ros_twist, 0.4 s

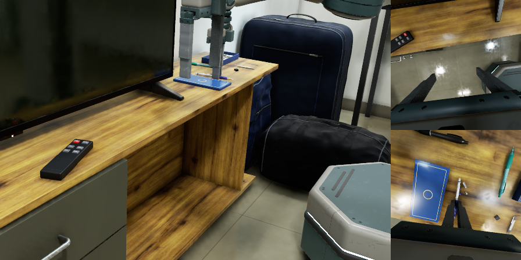R 663 76 12, 0 0 -100, 12 -99 0, 9. L 456 598 178, 0 0 -100, 0 -100 0, 128. Base. Camera -54 1576 453, 43 -82 -37, -87 -49 6

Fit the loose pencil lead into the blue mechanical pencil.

right_twist: {linear: {x: -0.024, y: -0.023, z: 0.078}, angular: {x: 0.00, y: -0.01, z: -0.06}}
right_gripper: {position: 0.000}
left_twist: {linear: {x: 0.000, y: 0.000, z: 0.000}, angular: {x: 0.00, y: 0.00, z: 0.00}}
left_gripper: {position: 0.128}
cmd_vel: {linear: {x: 0.000, y: 0.000}, angular: {z: 0.000}}
